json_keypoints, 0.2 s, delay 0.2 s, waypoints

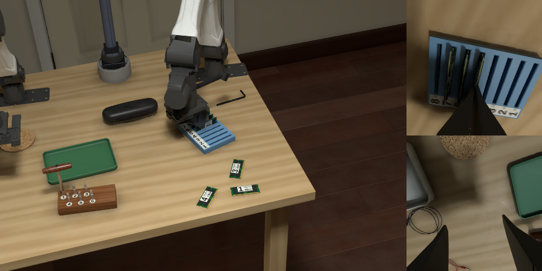R 399 -295 121, -7 0 -100, -1 100 1, 75. L 335 218 31, -1 0 -100, 92 40 -1, 3. Camera 1752 36 1183, -76 10 -64, 16 99 -4
{"right": {"points": [407.8, -295.1, 240.4, 399.7, -342.1, 120.5, 398.6, -247.1, 121.0]}, "left": {"points": [335.8, 217.9, 150.5, 345.4, 222.2, 30.4, 324.6, 213.1, 30.6]}}

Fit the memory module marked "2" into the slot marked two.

{"left": {"points": [342.0, 218.2, 165.5, 349.1, 220.9, 45.3, 330.7, 212.9, 45.7]}}
